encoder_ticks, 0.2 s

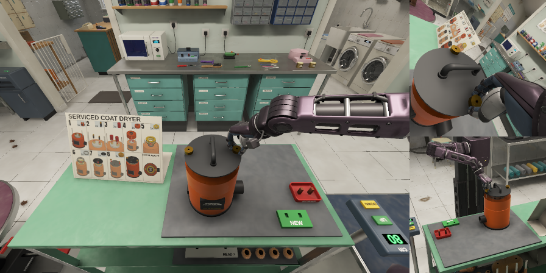R joints 122 54 -124 120 79 -43 40, 481 -136 284, 0 -1 -100, 85 53 -1, 19, tips 12 23 104, 20 53 105, 6 55 105, -8 35 48, -18 34 43. Torso joints 744. Base. Camera 135 -9 653, 75 -6 -66, -8 -100 0
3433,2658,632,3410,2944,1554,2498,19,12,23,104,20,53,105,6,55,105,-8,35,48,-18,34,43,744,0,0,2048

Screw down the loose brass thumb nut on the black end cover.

3430,2601,649,3468,2780,1371,2941,4,15,40,99,19,46,103,5,46,102,-9,36,47,-18,34,43,744,0,0,2048
